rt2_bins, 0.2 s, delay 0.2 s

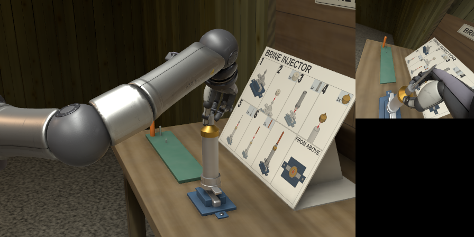R 471 -317 203, -13 26 -96, 92 40 -2, 26, tips 13 20 104, 20 58 105, 6 59 105, -8 34 55. Base. Camera -136 -1048 541, 55 77 -34, 80 -59 -4

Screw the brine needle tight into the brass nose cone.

0 129 128 128 129 129 202 188 128 131 128 128 124 128 128 124 128 128 128 128 128 128 128
